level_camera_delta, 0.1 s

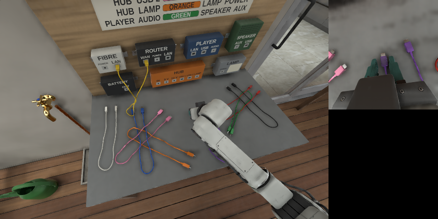R 151 568 352, -10 84 53, 98 0 19, 30. Base. Head -14 57. Camera 602, 0 84 54, 100 0 0

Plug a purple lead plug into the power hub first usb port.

R501514500500500500500 B500500500
